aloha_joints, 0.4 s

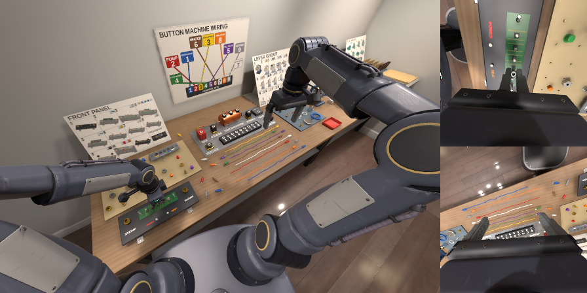R joints 25 2 19 82 -21 94 -8, 380 -367 355, 0 0 -100, 0 100 0, 110. L joints -7 26 9 124 -36 42 -31, 357 142 79, 0 0 -100, 97 24 0, 11. Torso joints 493. Base. Camera 46 -25 704, 62 -20 -75, -31 -95 0
[-0.121, 0.457, 0.152, 2.162, -0.634, 0.725, -0.546, 0.10, 0.438, 0.035, 0.326, 1.430, -0.359, 1.633, -0.143, 1.00, 0.493, 0.000, 0.000, 0.000]

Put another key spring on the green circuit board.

[-0.126, 0.477, 0.142, 2.167, -0.652, 0.702, -0.528, 0.00, 0.438, 0.035, 0.326, 1.430, -0.359, 1.633, -0.143, 1.00, 0.493, 0.000, 0.000, -0.001]
